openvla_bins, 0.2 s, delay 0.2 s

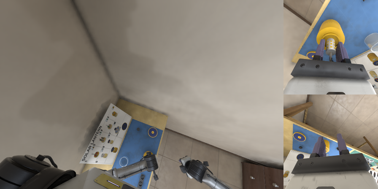R 277 458 675, -1 42 91, 34 85 -39, 36. L 56 484 776, 0 42 91, -99 15 -7, 34. Base. Camera 1013, 0 -42 -91

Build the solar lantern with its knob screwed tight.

128 128 128 128 128 128 97 128 125 121 128 128 128 109 128 128 128
